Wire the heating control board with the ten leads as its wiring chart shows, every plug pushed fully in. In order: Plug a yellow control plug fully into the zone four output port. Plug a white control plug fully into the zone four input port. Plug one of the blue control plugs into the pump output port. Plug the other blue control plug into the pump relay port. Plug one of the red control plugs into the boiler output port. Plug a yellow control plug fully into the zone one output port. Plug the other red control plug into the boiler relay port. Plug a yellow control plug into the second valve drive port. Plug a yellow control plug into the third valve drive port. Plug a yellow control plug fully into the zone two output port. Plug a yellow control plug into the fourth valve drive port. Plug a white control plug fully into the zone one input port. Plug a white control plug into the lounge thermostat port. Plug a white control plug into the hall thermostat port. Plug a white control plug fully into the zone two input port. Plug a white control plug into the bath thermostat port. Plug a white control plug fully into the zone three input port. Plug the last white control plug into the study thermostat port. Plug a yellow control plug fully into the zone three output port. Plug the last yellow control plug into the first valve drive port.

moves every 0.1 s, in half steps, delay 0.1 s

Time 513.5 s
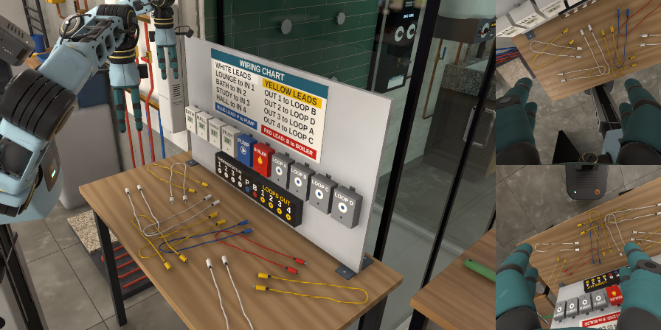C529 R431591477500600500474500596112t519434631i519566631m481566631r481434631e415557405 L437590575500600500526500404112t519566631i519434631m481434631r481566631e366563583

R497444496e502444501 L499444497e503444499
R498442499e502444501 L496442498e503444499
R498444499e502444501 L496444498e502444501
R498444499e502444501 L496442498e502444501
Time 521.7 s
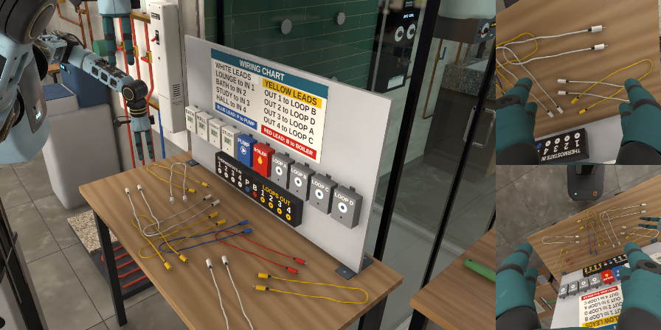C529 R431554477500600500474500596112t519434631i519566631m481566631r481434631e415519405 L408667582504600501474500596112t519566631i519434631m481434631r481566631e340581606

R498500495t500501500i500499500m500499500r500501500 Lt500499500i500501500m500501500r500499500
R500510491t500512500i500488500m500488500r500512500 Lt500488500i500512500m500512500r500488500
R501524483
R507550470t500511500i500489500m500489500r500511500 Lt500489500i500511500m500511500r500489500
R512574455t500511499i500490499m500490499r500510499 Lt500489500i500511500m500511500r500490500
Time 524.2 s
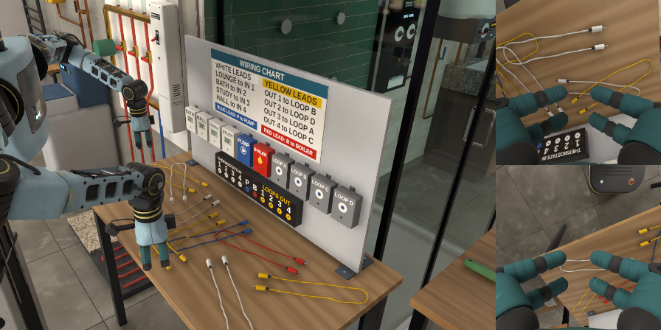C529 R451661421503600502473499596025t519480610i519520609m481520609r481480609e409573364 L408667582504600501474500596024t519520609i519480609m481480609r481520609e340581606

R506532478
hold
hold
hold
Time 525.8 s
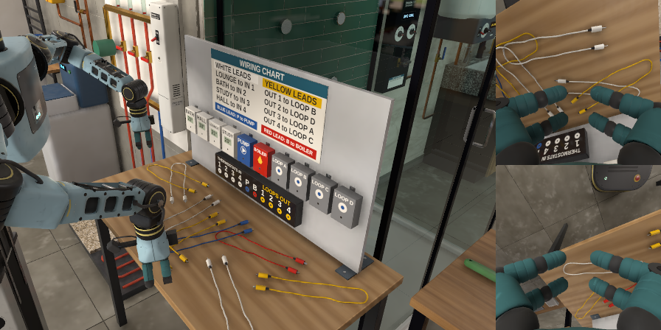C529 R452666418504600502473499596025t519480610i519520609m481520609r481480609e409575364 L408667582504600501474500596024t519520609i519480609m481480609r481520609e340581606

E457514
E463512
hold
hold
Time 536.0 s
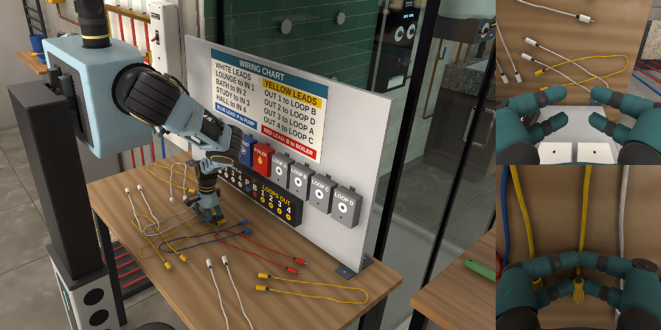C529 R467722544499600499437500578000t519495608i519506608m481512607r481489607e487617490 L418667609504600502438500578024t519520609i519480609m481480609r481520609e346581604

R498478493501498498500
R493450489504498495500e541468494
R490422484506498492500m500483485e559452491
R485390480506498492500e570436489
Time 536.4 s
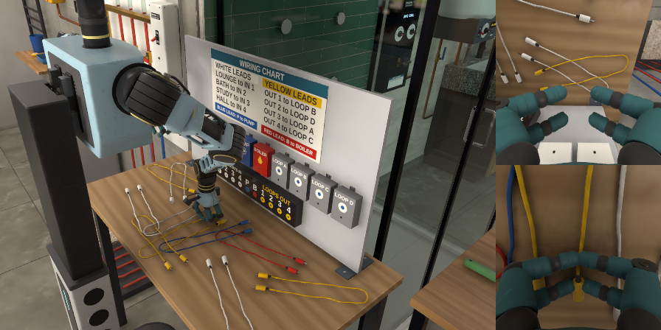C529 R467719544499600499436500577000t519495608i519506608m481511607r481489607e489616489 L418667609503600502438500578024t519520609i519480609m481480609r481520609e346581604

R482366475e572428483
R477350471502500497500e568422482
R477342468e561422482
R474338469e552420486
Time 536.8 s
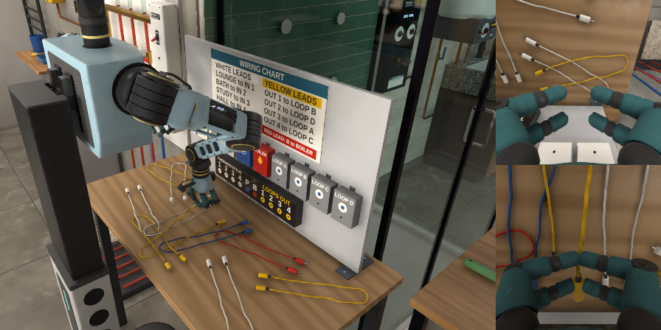C529 R464700541503600503436500577000t519495608i519506608m481511607r481489607e501605487 L418667609504600502438500578024t519520609i519480609m481480609r481520609e346581604

R475338467e544422487
R474336469e537422489
R475336467e530422491
R475336467e525424492
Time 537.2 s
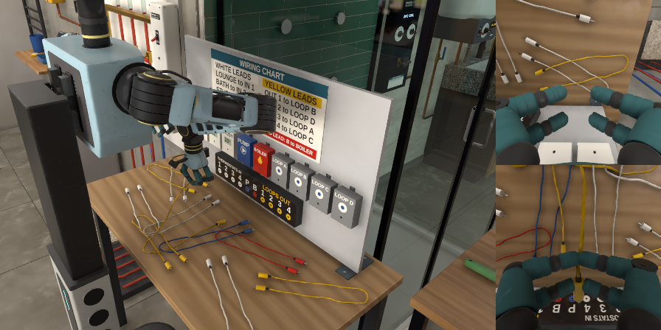C529 R460675537503600504436499577000t519495608i519506608m481511607r481489607e509592484 L418667609503600502438500578024t519520609i519480609m481480609r481520609e346581604

R475336467e521422493
R474336469
R474338469
R475336470497502500500
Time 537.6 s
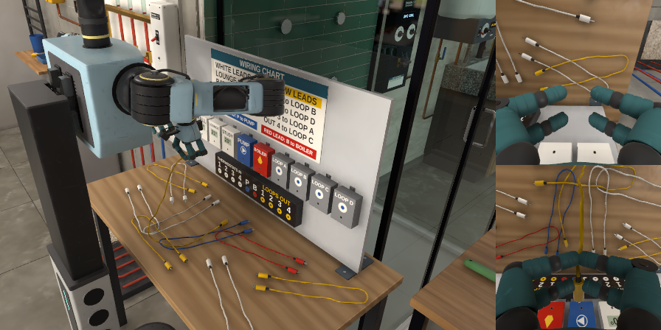C529 R456649532503600504436499577000t519495608i519506608m481511607r481489607e513580482 L418667609503600502438500578024t519520609i519480609m481480609r481520609e346581603

R475336470
R478336473
R482336475
R487336482e489420501
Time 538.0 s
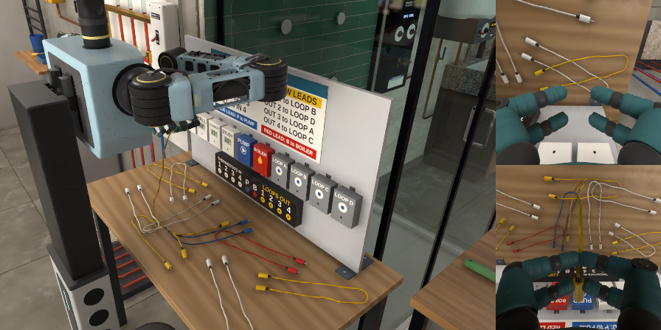C529 R452623528503600504437499578000t519495608i519506608m481511607r481489607e513569482 L418667609503600502438500578024t519520609i519480609m481480609r481520609e346581603

R491340485e484418500
R495352491e482406491
R496370492e480414487
R498394493e480428487
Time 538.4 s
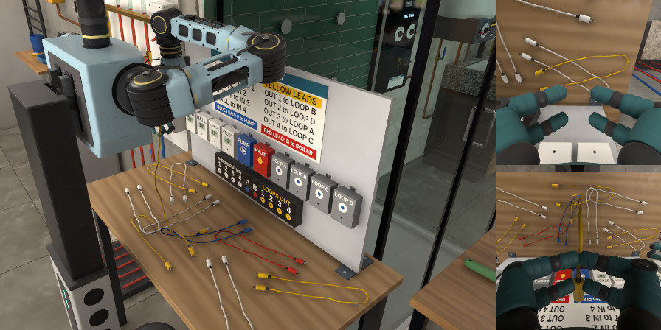C529 R451598526503600503437499578000t519495608i519506608m481511607r481489607e511556482 L418667609503600502438500578024t519520609i519480609m481480609r481520609e346581604

R498412493e481438485
R498426496e483442483
R500434497e481448485
R500434497e481450482
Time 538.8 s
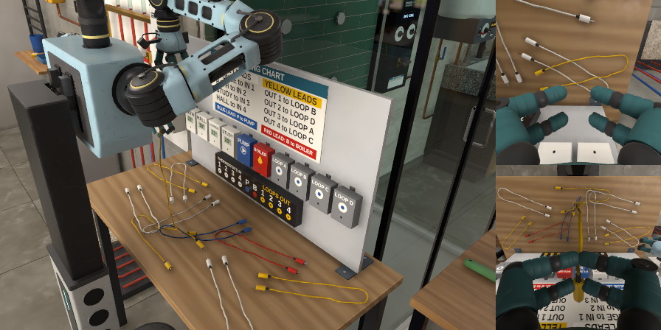C529 R451582526503600503437500578000t519495608i519506608m481511607r481489607e508544479 L418667609503600502438500578024t519520609i519480609m481480609r481520609e346581604

R498432496e478448480
R498430496e478452483
R499434494
R499446494
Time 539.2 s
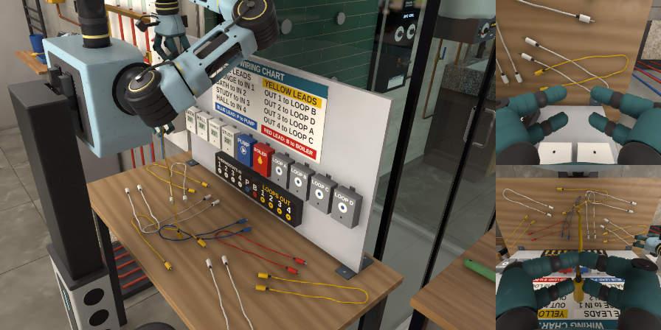C529 R451572526503600503437500578000t519495608i519506608m481511607r481489607e505536476 L418667609503600502438500578024t519520609i519480609m481480609r481520609e346581604

R501460496
hold
R500490497
hold
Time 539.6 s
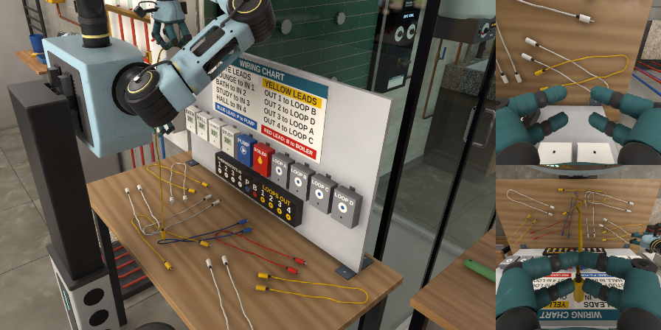C529 R451564526503600503437500578000t519495608i519506608m481511607r481489607e503533476 L418667609503600502438500578024t519520609i519480609m481480609r481520609e346581604

hold
hold
hold
hold
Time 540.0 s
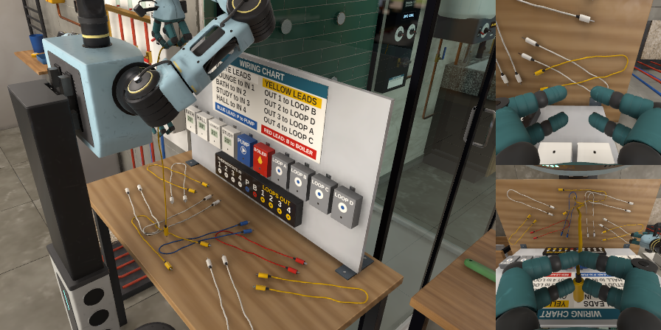C529 R451564526503600503437500578000t519495608i519506608m481511607r481489607e503533476 L418667609503600502438500578024t519520609i519480609m481480609r481520609e346581604

R499500494
hold
hold
hold
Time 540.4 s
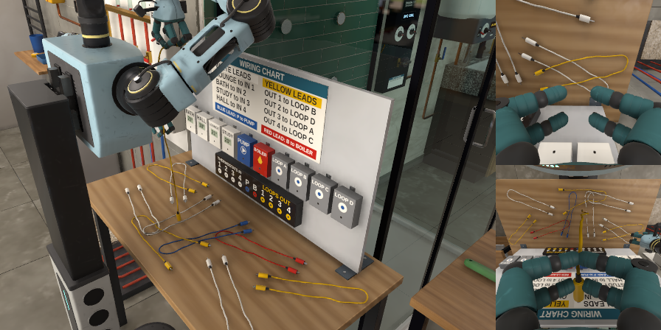C529 R451564526503600503437500577000t519495608i519506608m481511607r481489607e503533476 L418667609503600502438500578024t519520609i519480609m481480609r481520609e346581604

R498498496
hold
hold
hold
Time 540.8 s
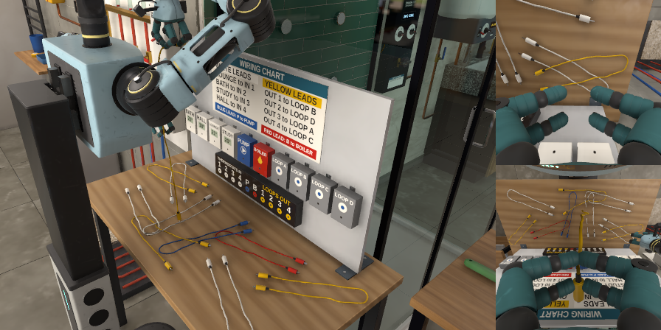C529 R451564526503600503437500578000t519495608i519506608m481511607r481489607e503533476 L418667609503600502438500578024t519520609i519480609m481480609r481520609e346581604

hold
hold
hold
hold
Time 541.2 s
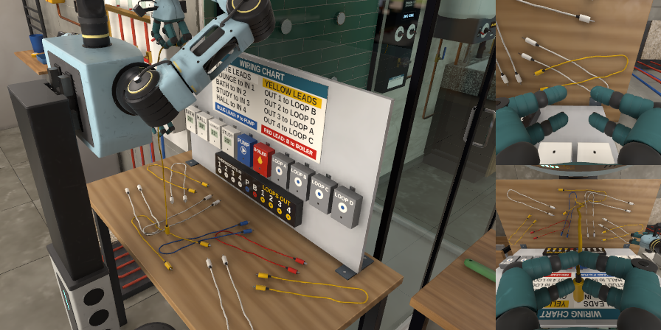C529 R451564526503600503437500578000t519495608i519506608m481511607r481489607e503533476 L418667609503600502438500578024t519520609i519480609m481480609r481520609e346581604

hold
hold
hold
hold
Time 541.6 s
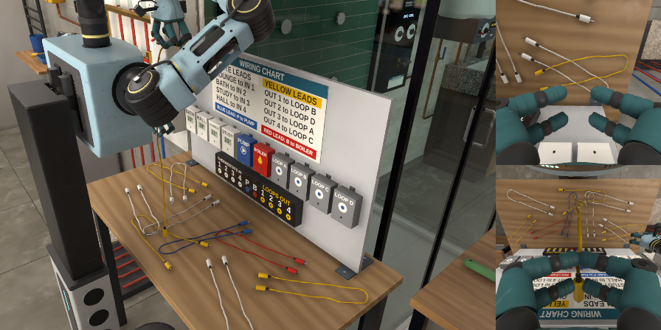C529 R451564526503600503437500578000t519495608i519506608m481511607r481489607e503533476 L418667609503600502438500578024t519520609i519480609m481480609r481520609e346581604

hold
hold
hold
hold
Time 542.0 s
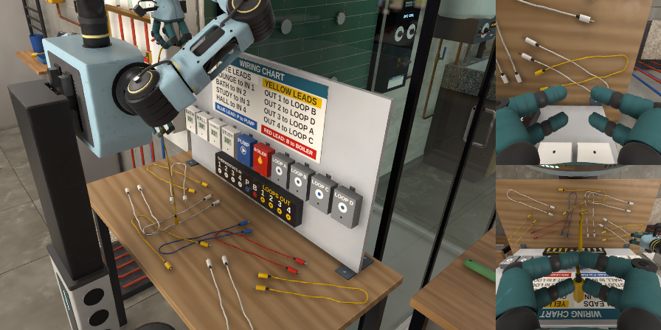C529 R451564526503600503437500578000t519495608i519506608m481511607r481489607e503533476 L418667609503600502438500578024t519520609i519480609m481480609r481520609e346581604

hold
hold
hold
hold
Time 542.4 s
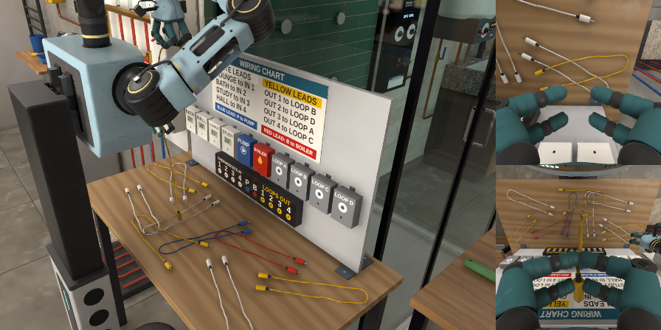C529 R451564526503600503437500578000t519495608i519506608m481511607r481489607e503533476 L418667609503600502438500578024t519520609i519480609m481480609r481520609e346581604

hold
hold
hold
hold
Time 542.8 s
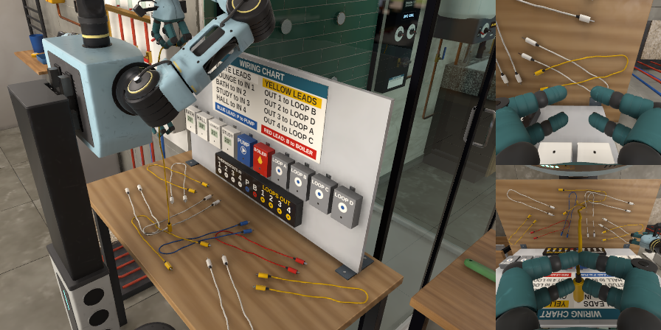C529 R451564526503600503437500578000t519495608i519506608m481511607r481489607e503533476 L418667609503600502438500578024t519520609i519480609m481480609r481520609e346581604

hold
hold
hold
hold
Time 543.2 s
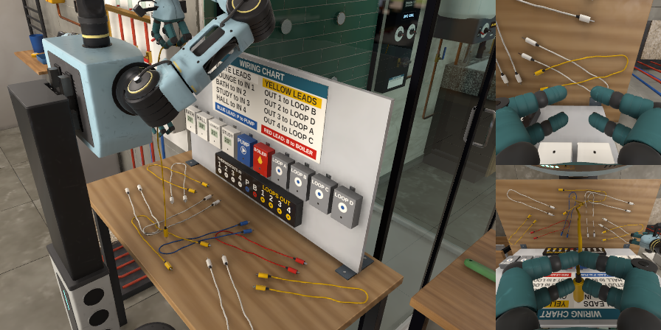C529 R451564526503600503437500578000t519495608i519506608m481511607r481489607e503533476 L418667609503600502438500578024t519520609i519480609m481480609r481520609e346581604

hold
hold
hold
hold
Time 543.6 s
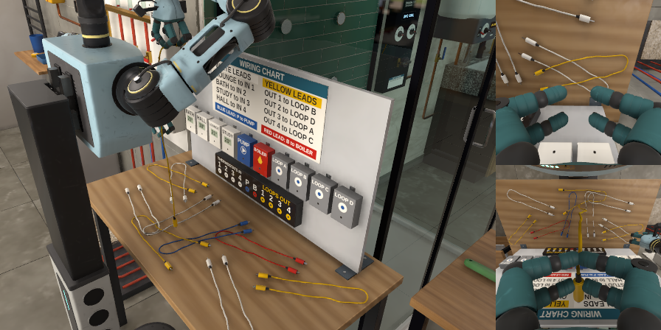C529 R451564526503600503437500578000t519495608i519506608m481511607r481489607e503533476 L418667609503600502438500578024t519520609i519480609m481480609r481520609e346581604

hold
hold
hold
hold
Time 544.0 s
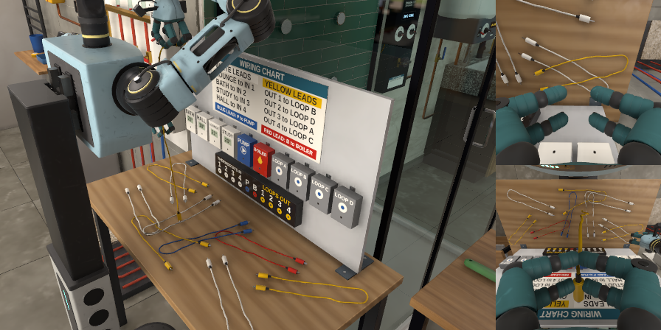C529 R451564526503600503437500578000t519495608i519506608m481511607r481489607e503533476 L418667609503600502438500578024t519520609i519480609m481480609r481520609e346581604

hold
hold
hold
R502500494
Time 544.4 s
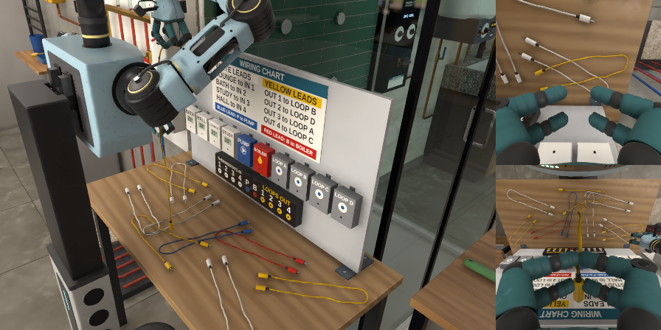C529 R451564526503600503437500578000t519495608i519506608m481511607r481489607e503533476 L418667609503600502438500578024t519520609i519480609m481480609r481520609e346581604

R510500488
R525502479503500502500
R551502462506500505500e532510428
R581502444509502507500e547522394
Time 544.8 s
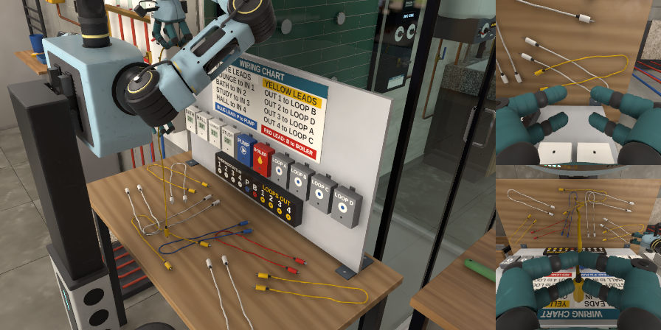C529 R452564525503600503437500577000t519495608i519506608m481511607r481489607e504533474 L418667609504600502438500578024t519520609i519480609m481480609r481520609e346581604

R610502424512502510500e556544363
R628504408516502512500e556570347
R637506399518500512500e542588332
R637506392522500515500e520598321
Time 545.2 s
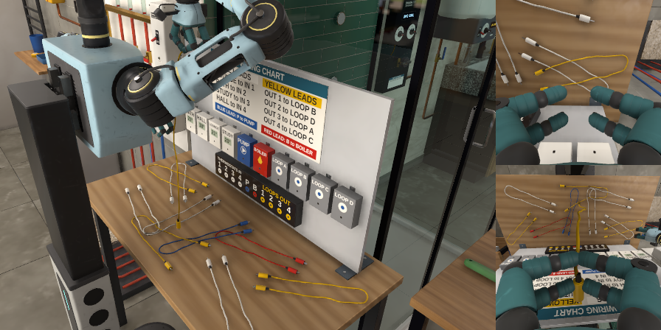C529 R467565515497599510437491577000t519495608i519506608m481511607r481489607e513539455 L418667609504600502438500578024t519520609i519480609m481480609r481520609e346581604

R632506386523500519500e492602314
R626506378528500522500e462602311
R619508367531500525500e429594313
R611508361534502527500
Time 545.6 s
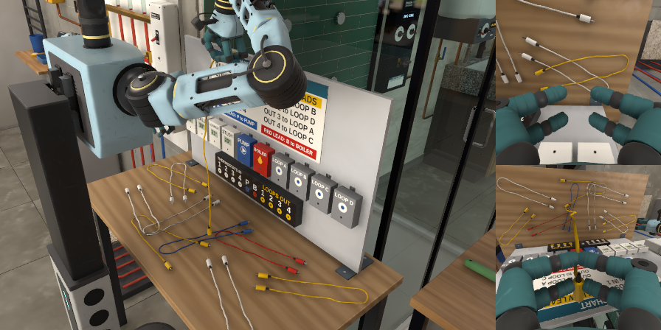C529 R488566499487596523439473575000t519495608i519506608m481511607r481489607e514555425 L418667609504600502438500578024t519520609i519480609m481480609r481520609e346581603

R605506356530502524500
R597506353523502519500
R590506349515500510500
R579508350505500504500
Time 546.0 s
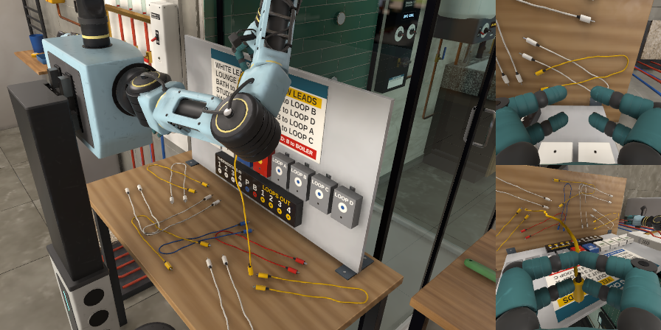C529 R505567477473588540445452568000t519495608i519506608m481511607r481489607e499567401 L418666608504600503438500578024t519520609i519480609m481480609r481520609e346581604

R561508369497500498500e437490457 Le502502501
R546506391492500494500e442468467
R534504409491500493500e443448472
R529502418489500491500t500512489e443444478
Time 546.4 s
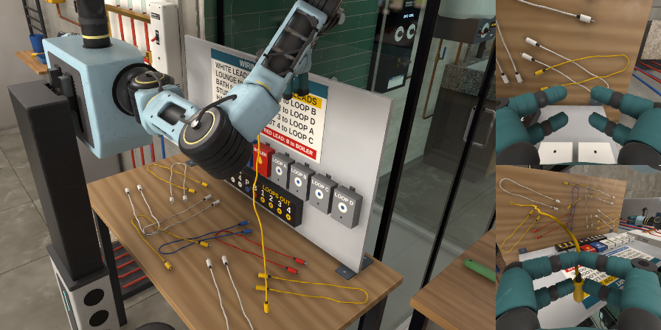C529 R517568456472586543446449567000t519495608i519506608m481511607r481489607e487568392 L419667609503600502438500578024t519520609i519480609m481480609r481520609e346581604

R531514410488500490500e441444481
R533528401484500488500e434442483
R519552428486500489500e430448485
R494570475e436462487
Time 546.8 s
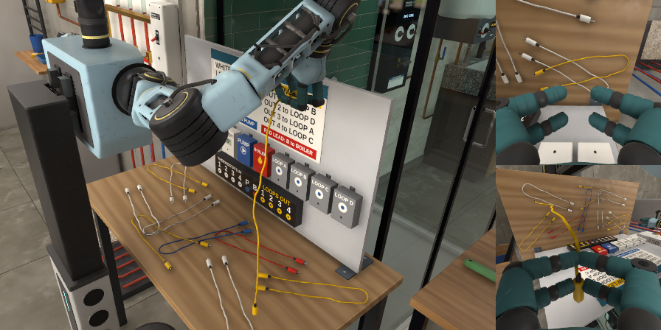C529 R522570442476589538444456570000t519495608i519506608m481511607r481489607e478559389 L418667609503600502438500578024t519520609i519480609m481480609r481520609e346581604

R472580532494500495500
R460576576
R454568609
R453558632
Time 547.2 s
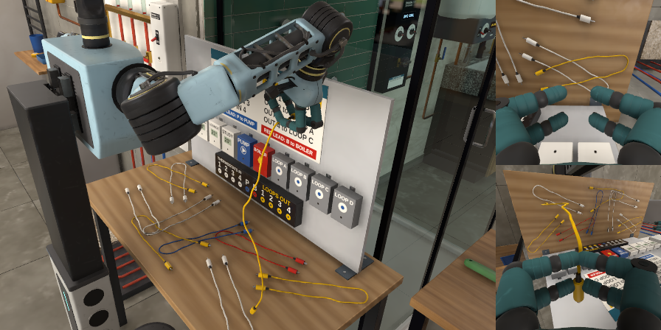C529 R521582442479592534442461572000t519495608i519506608m481511607r481489607e469555387 L418666609503600503438500578024t519520609i519480609m481480609r481520609e347581604

R453552645500500500500
R454548653
R457558653498500499500
R463572649498500496500
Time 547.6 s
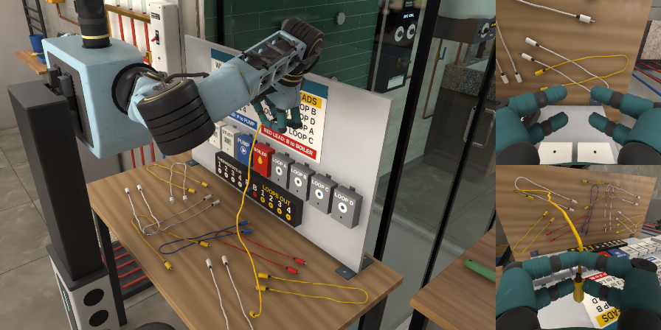C529 R514591464479593532442462572000t519495608i519506608m481511607r481489607e477557389 L418667609503600503438500578024t519520609i519480609m481480609r481520609e347581604

R474594635493500492500
R486614617492500488500
R493634595487502484500
R496648576484502482500
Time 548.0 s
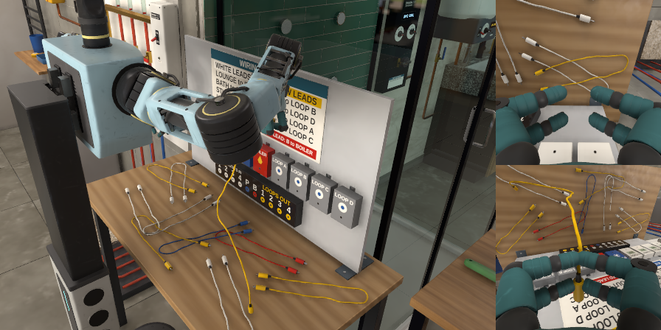C529 R510605485482594527441467573000t519495608i519506608m481511607r481489607e496566399 L419667609503600503438500578024t519520609i519480609m481480609r481520609e347581604

R489658558482502481500
R481662543481502479500i500482482
R471664530479502478500
R464664522479500478500
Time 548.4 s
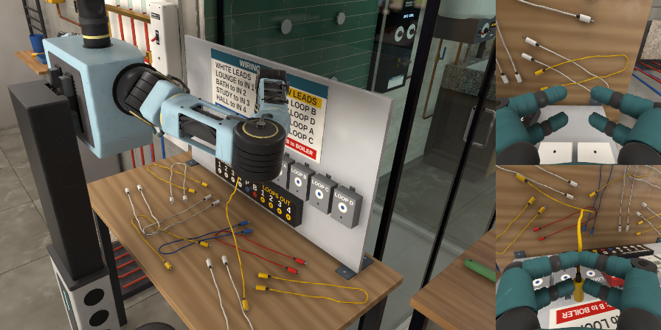C529 R509630496490598517439480576000t519495608i519506608m481511607r481489607e506582410 L419667609503600503438500578024t519520609i519480609m481480609r481520609e346581603

R469664519481500482500
R484666520484500485500e501584560
R510664526489500488500
R532660531492500491500
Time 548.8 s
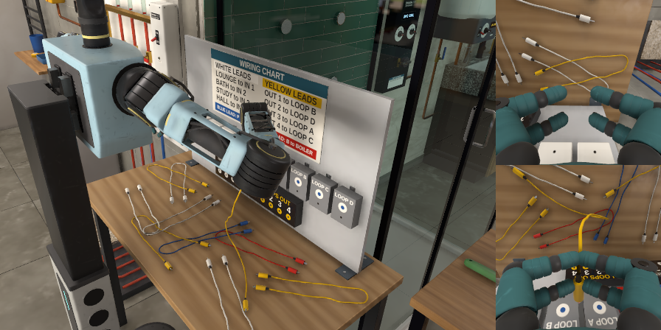C529 R505656499500600506437495578000t519495608i519506608m481511607r481489607e508596419 L418667609503600503438500578024t519520609i519480609m481480609r481520609e346581603

R553656532
R565652534497500498500
R566652532
R562650532
